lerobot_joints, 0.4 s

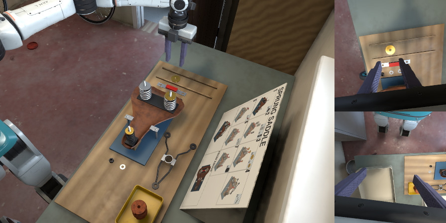R joints 130 14 -91 94 -51 96 -98, 342 -6 389, 0 0 -100, 0 100 0, 128. L joints 72 88 -74 51 91 -89 -116, 310 740 138, 0 -2 -100, 98 19 0, 48. Torso joints 385. Base. Camera 746 100 870, -34 47 -81, 79 61 2
{"right_j1.pos": 129.8, "right_j2.pos": 14.4, "right_j3.pos": -90.7, "right_j4.pos": 94.5, "right_j5.pos": -50.7, "right_j6.pos": 95.7, "right_j7.pos": -98.1, "right_grip.pos": 100, "left_j1.pos": 72.0, "left_j2.pos": 87.8, "left_j3.pos": -73.7, "left_j4.pos": 51.4, "left_j5.pos": 91.4, "left_j6.pos": -88.8, "left_j7.pos": -115.5, "left_grip.pos": 37, "t1.pos": 384.9, "forward.pos": 0.0, "left.pos": 0.0, "turn_left.pos": 0.0}

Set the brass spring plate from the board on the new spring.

{"right_j1.pos": 129.8, "right_j2.pos": 14.4, "right_j3.pos": -90.7, "right_j4.pos": 94.4, "right_j5.pos": -50.7, "right_j6.pos": 95.8, "right_j7.pos": -98.1, "right_grip.pos": 100, "left_j1.pos": 62.3, "left_j2.pos": 82.6, "left_j3.pos": -77.9, "left_j4.pos": 42.4, "left_j5.pos": 99.4, "left_j6.pos": -77.1, "left_j7.pos": -120.7, "left_grip.pos": 37, "t1.pos": 385.0, "forward.pos": -0.2, "left.pos": 0.0, "turn_left.pos": 0.0}
